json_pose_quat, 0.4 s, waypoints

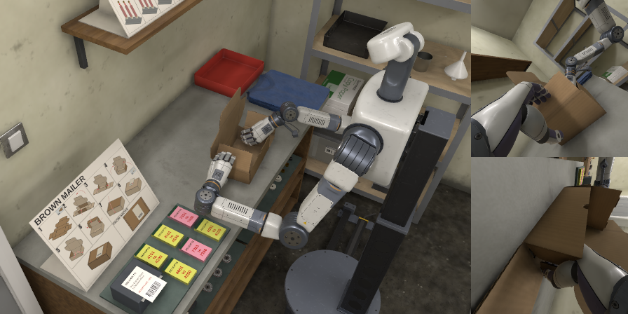R 558 -98 22, 76 -6 -65, 0 100 -8, 0, tips 15 42 122, 22 55 125, 4 55 124, -12 55 121, -27 55 109. L 512 167 92, 23 -75 -62, 2 64 -77, 74, tips 15 -3 124, 21 -93 125, 4 -91 126, -13 -92 121, -28 -93 107. Base. Camera -47 1266 1346, 31 -65 -69, -88 -48 5
{"right": {"position": [0.558, -0.098, 0.022], "rotation": [0.415, -0.016, 0.909, -0.039], "gripper": 0.000, "thumb": [0.015, 0.042, 0.122], "index": [0.022, 0.055, 0.125], "middle": [0.004, 0.055, 0.124], "ring": [-0.012, 0.055, 0.121], "little": [-0.027, 0.055, 0.109]}, "left": {"position": [0.512, 0.167, 0.092], "rotation": [0.110, -0.042, 0.899, -0.423], "gripper": 0.074, "thumb": [0.015, -0.003, 0.124], "index": [0.021, -0.093, 0.125], "middle": [0.004, -0.091, 0.126], "ring": [-0.013, -0.092, 0.121], "little": [-0.028, -0.093, 0.107]}, "base": [0.000, 0.000, 0.000]}

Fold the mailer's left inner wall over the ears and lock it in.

{"right": {"position": [0.559, -0.098, 0.015], "rotation": [0.424, -0.017, 0.905, -0.039], "gripper": 0.001, "thumb": [0.016, 0.059, 0.115], "index": [0.021, 0.044, 0.121], "middle": [0.004, 0.051, 0.123], "ring": [-0.012, 0.054, 0.121]}, "left": {"position": [0.523, 0.132, 0.092], "rotation": [0.193, 0.036, 0.868, -0.456], "index": [0.021, -0.092, 0.126], "middle": [0.004, -0.090, 0.126]}}
